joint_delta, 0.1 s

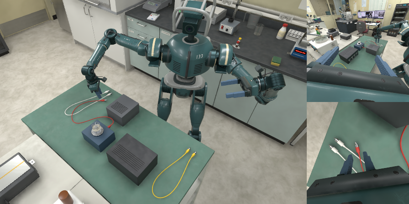R joints 73 113 -91 101 -76 77 -119, 221 -564 63, -3 19 -98, 97 23 1, 31. L joints 66 44 -18 95 -59 82 -46, 463 171 439, 12 -96 -24, -96 -6 -27, 110. Torso joints 392. Base. Camera 1221 -43 1085, -69 -10 -71, -16 99 1

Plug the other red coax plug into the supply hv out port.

R498499494503498492498493
